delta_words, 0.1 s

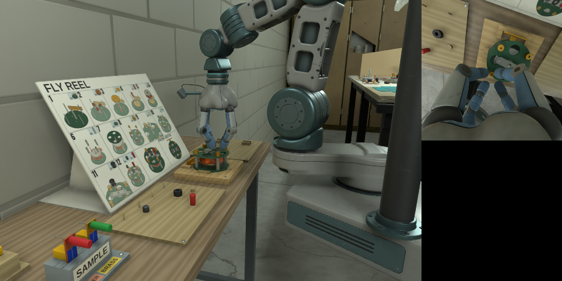R 18 219 841, 0 100 0, 76 0 65, 24, tips 0 -22 158, 21 0 157, 0 21 157, -21 0 158. Base. Camera 317, 0 25 97, 100 1 0

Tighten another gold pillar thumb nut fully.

R right 0 ccw 26 open 1t500499500i501500500m500501500r499500500 B500500500
